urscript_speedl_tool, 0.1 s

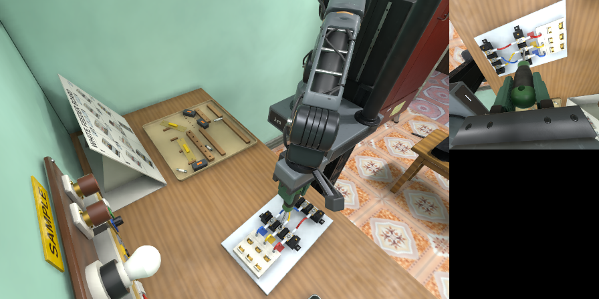R 155 474 327, 0 100 -2, -83 -1 -55, 31. Base. Camera 1484, 0 72 70, 100 0 0

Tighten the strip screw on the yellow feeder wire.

speedl(in_tool([0.003, -0.007, 0.000, -0.06, 0.00, 2.15]), a=5)
rq_move(196)
set_base([0.000, 0.000, 0.00])
